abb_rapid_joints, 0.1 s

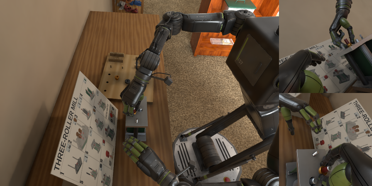R joints 86 14 -89 77 72 -54 24, 575 54 156, 0 0 -100, 73 68 0, 15, tips 14 32 124, 23 62 125, 6 62 125, -10 43 56, -22 42 51. L joints 27 40 -26 73 138 -46 -89, 581 207 107, 44 -67 -60, -42 43 -80, 96, tips 15 12 123, 21 -106 124, 4 -106 125, -13 -107 122, -28 -104 102. Torso joints 443. Base. Camera 668 555 839, -14 -65 -74, -99 16 5
T_ROB_R: MoveAbsJ [86.0,14.4,-89.2,76.8,71.5,-54.3,24.2], vmax, fine, tool0;
T_ROB_R: g_MoveTo 15.4;
T_ROB_R: Set_thumb [14.2,31.7,123.7];
T_ROB_R: Set_index [23.4,61.8,124.9];
T_ROB_R: Set_middle [5.7,62.3,124.9];
T_ROB_R: Set_ring [-10.5,42.9,55.8];
T_ROB_R: Set_little [-22.0,42.0,50.9];
T_ROB_L: MoveAbsJ [27.2,39.7,-25.7,72.8,138.1,-45.6,-88.7], vmax, fine, tool0;
T_ROB_L: g_MoveTo 96.0;
T_ROB_L: Set_thumb [15.0,12.0,123.1];
T_ROB_L: Set_index [21.1,-105.7,124.2];
T_ROB_L: Set_middle [4.0,-106.2,125.3];
T_ROB_L: Set_ring [-12.5,-106.9,121.5];
T_ROB_L: Set_little [-28.1,-104.4,102.2];
Set_torso [442.9];
Set_base [0.0,0.0,0.0];

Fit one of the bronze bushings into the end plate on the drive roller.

T_ROB_R: MoveAbsJ [85.8,14.3,-89.2,76.5,71.5,-54.2,24.0], vmax, fine, tool0;
T_ROB_R: g_MoveTo 1.0;
T_ROB_R: Set_thumb [14.2,36.7,122.7];
T_ROB_R: Set_index [22.5,58.8,123.9];
T_ROB_R: Set_middle [5.7,60.3,123.9];
T_ROB_R: Set_ring [-10.2,42.6,55.8];
T_ROB_R: Set_little [-21.3,41.1,51.6];
T_ROB_L: MoveAbsJ [27.2,39.6,-25.7,72.7,138.1,-45.6,-88.8], vmax, fine, tool0;
T_ROB_L: Set_thumb [15.0,11.9,123.1];
T_ROB_L: Set_index [21.1,-105.6,124.2];
Set_base [0.0,0.1,0.0];
